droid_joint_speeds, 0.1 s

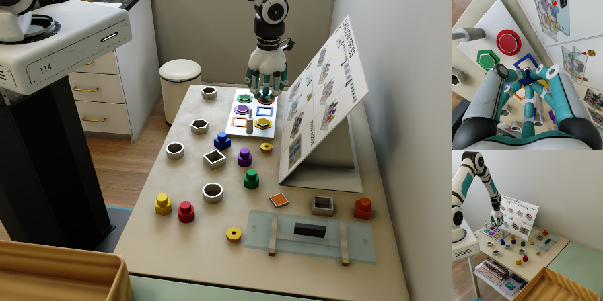R joints -45 49 96 3 35 111, 454 401 853, -2 3 -100, 36 -93 -3, 20, tips 0 -20 146, 19 -5 145, 7 16 143, -6 16 144, -19 -5 145. Torso joints 745. Base. Camera 834 -488 1418, -39 68 -62, 87 49 -1

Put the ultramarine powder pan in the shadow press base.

[-0.01, 0.18, -0.07, 0.01, -0.12, 0.00, 0.97, 0.000, 0.000, 0.000, 0.000, 0.000, 0.000, 0.000, 0.000, 0.000, 0.000, 0.000, 0.000, 0.000, 0.000, 0.000, 0.000, 0.000, 0.000, 0.00]
